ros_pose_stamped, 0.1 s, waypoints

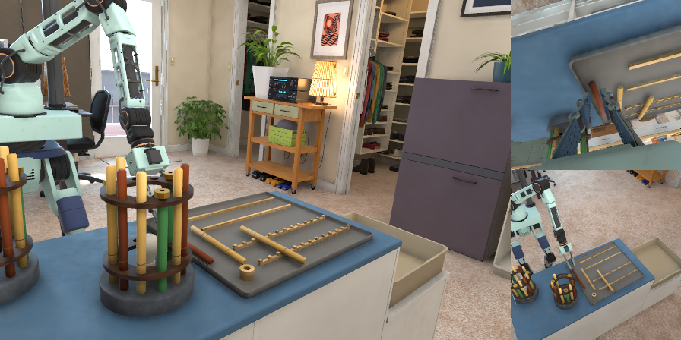R 578 214 755, 57 1 -82, -2 100 0, 24. Base. Camera 1410 -230 1131, -71 65 -25, 66 75 7
pose: {position: {x: 0.5783, y: 0.2141, z: 0.7553}, orientation: {x: -0.011, y: 0.954, z: 0.004, w: 0.298}}
gripper: {position: 0.0237}
base: {forward: 0.0000, left: 0.0000, turn_left: 0.000}

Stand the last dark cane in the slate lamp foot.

pose: {position: {x: 0.5783, y: 0.2127, z: 0.7483}, orientation: {x: -0.009, y: 0.955, z: 0.005, w: 0.297}}
base: {forward: -0.0006, left: -0.0004, turn_left: 0.000}
